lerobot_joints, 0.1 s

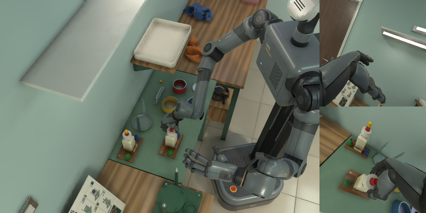R joints 42 22 -71 80 24 -82 110, 556 -39 158, -16 16 -97, 74 -64 -22, 45, tips 11 16 123, 26 77 125, 6 77 125, -14 43 56. L joints 7 24 38 124 86 -72 30, 525 332 608, 32 -89 -31, -91 -20 -36, 96, tips 17 13 122, 29 -106 124, 6 -107 125, -18 -107 121. Torso joints 864. Base. Camera 733 793 1564, -8 -58 -81, -98 19 -3
{"right_j1.pos": 41.7, "right_j2.pos": 22.2, "right_j3.pos": -70.5, "right_j4.pos": 79.6, "right_j5.pos": 24.3, "right_j6.pos": -82.4, "right_j7.pos": 110.2, "right_grip.pos": 47, "right_thumb_x.pos": 10.8, "right_thumb_y.pos": 15.8, "right_thumb_z.pos": 123.1, "right_index_x.pos": 26.3, "right_index_y.pos": 76.7, "right_index_z.pos": 124.6, "right_middle_x.pos": 5.6, "right_middle_y.pos": 77.4, "right_middle_z.pos": 124.6, "right_ring_x.pos": -13.6, "right_ring_y.pos": 42.9, "right_ring_z.pos": 56.3, "left_j1.pos": 7.0, "left_j2.pos": 24.5, "left_j3.pos": 37.7, "left_j4.pos": 124.2, "left_j5.pos": 85.6, "left_j6.pos": -71.8, "left_j7.pos": 29.5, "left_grip.pos": 100, "left_thumb_x.pos": 16.8, "left_thumb_y.pos": 12.6, "left_thumb_z.pos": 122.0, "left_index_x.pos": 29.1, "left_index_y.pos": -105.9, "left_index_z.pos": 123.5, "left_middle_x.pos": 5.6, "left_middle_y.pos": -106.9, "left_middle_z.pos": 124.6, "left_ring_x.pos": -18.0, "left_ring_y.pos": -107.0, "left_ring_z.pos": 121.0, "t1.pos": 863.6, "forward.pos": 0.0, "left.pos": 0.0, "turn_left.pos": 0.0}

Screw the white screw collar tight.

{"right_j1.pos": 42.8, "right_j2.pos": 23.4, "right_j3.pos": -70.2, "right_j4.pos": 81.8, "right_j5.pos": 25.8, "right_j6.pos": -84.2, "right_j7.pos": 110.2, "right_grip.pos": 53, "right_thumb_x.pos": 12.8, "right_thumb_y.pos": 10.8, "right_thumb_z.pos": 123.1, "right_index_x.pos": 26.8, "right_index_y.pos": 81.6, "right_index_z.pos": 124.7, "right_middle_x.pos": 5.6, "right_middle_y.pos": 82.9, "right_middle_z.pos": 124.6, "right_ring_x.pos": -13.5, "right_ring_y.pos": 42.5, "right_ring_z.pos": 58.3, "left_j1.pos": 7.1, "left_j2.pos": 24.5, "left_j3.pos": 37.8, "left_j4.pos": 124.1, "left_j5.pos": 85.6, "left_j6.pos": -71.8, "left_j7.pos": 29.6, "left_grip.pos": 100, "left_thumb_x.pos": 16.8, "left_thumb_y.pos": 12.6, "left_thumb_z.pos": 122.0, "left_index_x.pos": 29.1, "left_index_y.pos": -105.9, "left_index_z.pos": 123.5, "left_middle_x.pos": 5.6, "left_middle_y.pos": -106.9, "left_middle_z.pos": 124.6, "left_ring_x.pos": -18.0, "left_ring_y.pos": -107.0, "left_ring_z.pos": 121.0, "t1.pos": 862.9, "forward.pos": 0.1, "left.pos": 0.0, "turn_left.pos": 0.0}
